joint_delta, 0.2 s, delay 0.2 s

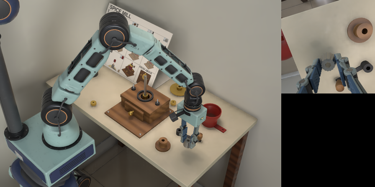R joints 39 30 -3 105 2 44 -42, 390 -319 80, 0 -1 -100, 1 100 -1, 32. Torso joints 318. Base. Camera -498 -915 1240, 54 52 -66, 70 -72 0

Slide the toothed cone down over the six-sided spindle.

R411407510544491552600468
